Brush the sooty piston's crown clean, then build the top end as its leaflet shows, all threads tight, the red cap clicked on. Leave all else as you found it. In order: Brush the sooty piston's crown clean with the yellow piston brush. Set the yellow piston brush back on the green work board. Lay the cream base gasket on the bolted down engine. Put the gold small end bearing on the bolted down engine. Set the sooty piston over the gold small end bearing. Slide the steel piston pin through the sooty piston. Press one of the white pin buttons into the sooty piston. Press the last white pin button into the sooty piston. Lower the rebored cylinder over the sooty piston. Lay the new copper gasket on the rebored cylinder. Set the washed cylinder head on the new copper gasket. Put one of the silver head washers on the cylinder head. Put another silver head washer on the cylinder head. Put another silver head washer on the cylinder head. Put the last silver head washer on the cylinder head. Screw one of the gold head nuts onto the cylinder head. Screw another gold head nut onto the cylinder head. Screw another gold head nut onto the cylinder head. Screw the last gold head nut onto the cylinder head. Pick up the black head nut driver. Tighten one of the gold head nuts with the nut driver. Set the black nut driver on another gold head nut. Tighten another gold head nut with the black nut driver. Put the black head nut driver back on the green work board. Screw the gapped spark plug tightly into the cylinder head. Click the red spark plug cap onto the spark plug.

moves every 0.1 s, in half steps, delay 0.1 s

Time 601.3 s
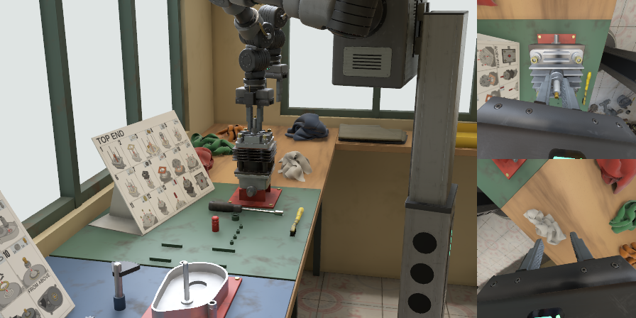C516 R529588746500600500420500560053e575488773 L512598672500600500578500438020e490488630

L500500502500624500500
L500500502500622500500e496506498
L502500502500624500500e500498500
L502500500500624500500
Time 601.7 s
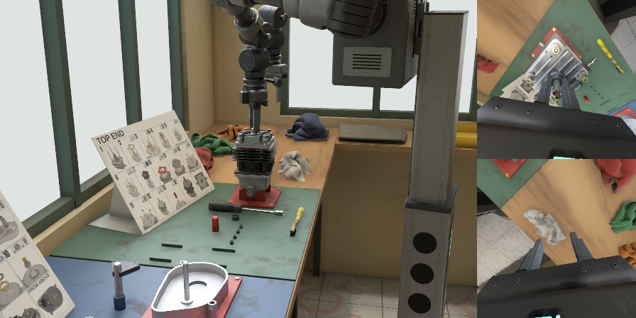C516 R529588746500600500420500560053e575488773 L512598672500600500520500402020e490488630

L502500500500618500500
L502500500500580500500
L502500500500538500500
hold
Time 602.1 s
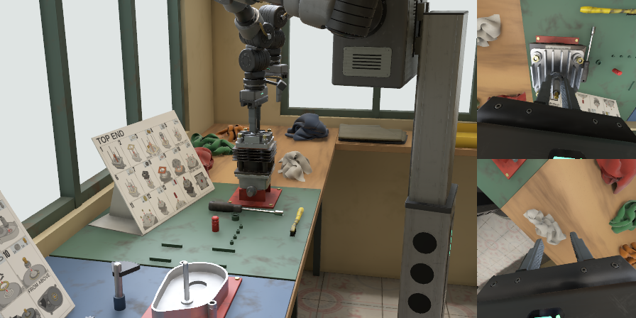C516 R529588746500600500420500560053e575488773 L512598672500600500457500410020e492486631

hold
hold
L500500500500498500510
hold
hold
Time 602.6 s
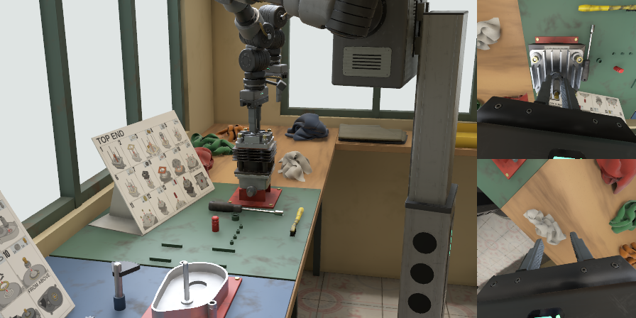C516 R529588746500600500420500560053e575488773 L512598672500600500456500410021e492486631

L500500500500500500500
L500500500500476500500
L500500500500434500500
L500498500500396500500
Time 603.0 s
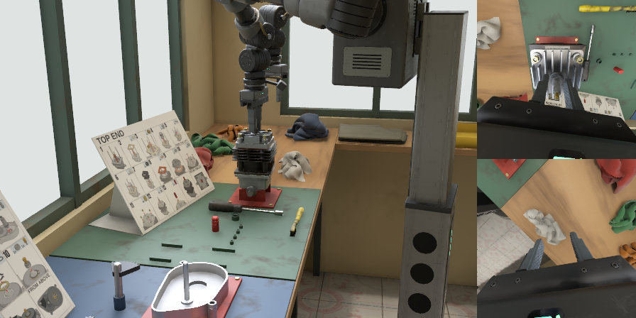C516 R529588746500600500420500560053e575488773 L512598672500600500464500407030e491487631

L500500498500380500500
L500500500500376500500
L500500498500376500500
L498500500500376500500
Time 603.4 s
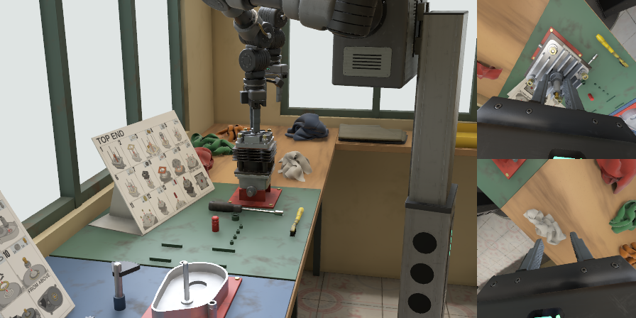C516 R529588746500600500420500560053e575488773 L512598672500600500529500404030e489491629

L500500498500376500500
L500500500500376500500e493522493
L500500500500376500500
L500500500500376502500
